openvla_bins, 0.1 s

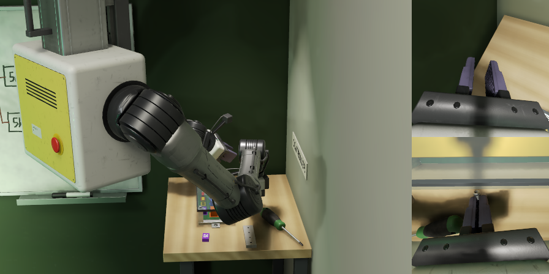R 137 205 1952, 2 94 34, -20 -33 92, 2. L 74 55 2137, 67 35 66, 38 61 -70, 21. Base. Camera 884, -2 -94 -34

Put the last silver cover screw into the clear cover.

127 123 126 133 134 132 0 129 128 124 109 117 121 58 128 128 128
